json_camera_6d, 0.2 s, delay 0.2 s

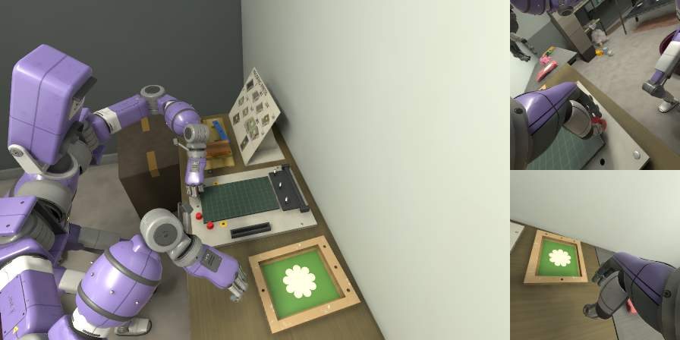R -71 261 633, 0 71 71, 95 21 -21, 47, tips 15 16 124, 21 78 125, 4 78 126, -12 79 122. L -222 83 1018, 0 71 71, 3 -71 71, 11, tips 16 -35 125, 24 -60 125, 6 -61 125, -11 -43 56. Base. Camera 822, 0 -71 -71
{"right": {"position": [-0.071, 0.261, 0.633], "rotation": [0.300, -0.675, 0.675, 0.954, 0.210, -0.213], "gripper": 0.047, "thumb": [0.015, 0.016, 0.124], "index": [0.021, 0.078, 0.125], "middle": [0.004, 0.078, 0.126], "ring": [-0.012, 0.079, 0.122]}, "left": {"position": [-0.222, 0.083, 1.018], "rotation": [-1.000, -0.017, 0.019, 0.025, -0.709, 0.705], "gripper": 0.011, "thumb": [0.016, -0.035, 0.125], "index": [0.024, -0.060, 0.125], "middle": [0.006, -0.061, 0.125], "ring": [-0.011, -0.043, 0.056]}, "base": [0.000, 0.000, 0.000]}

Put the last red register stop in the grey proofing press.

{"right": {"position": [-0.071, 0.261, 0.633], "rotation": [0.299, -0.675, 0.675, 0.954, 0.210, -0.213], "gripper": 0.047, "thumb": [0.015, 0.015, 0.124], "index": [0.021, 0.078, 0.125], "middle": [0.004, 0.078, 0.126], "ring": [-0.012, 0.078, 0.122]}, "left": {"position": [-0.222, 0.086, 1.022], "rotation": [-1.000, -0.017, 0.019, 0.026, -0.709, 0.705], "gripper": 0.000, "thumb": [0.017, -0.049, 0.120], "index": [0.022, -0.053, 0.122], "middle": [0.006, -0.054, 0.123], "ring": [-0.011, -0.043, 0.056]}, "base": [0.000, 0.000, 0.000]}
